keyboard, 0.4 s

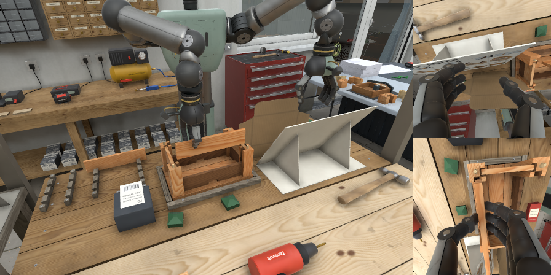R -59 409 661, -1 100 5, -34 -5 94, 6, tips 0 -12 144, 23 11 146, 0 11 146, -23 12 146. L 355 309 755, 0 100 0, -99 0 -10, 64, tips 0 42 145, 23 -40 147, 0 -40 147, -23 -40 147. Base. Camera 1498, -2 51 86, 100 4 0

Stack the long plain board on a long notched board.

R> d2 f8 s1 x6 L> a1
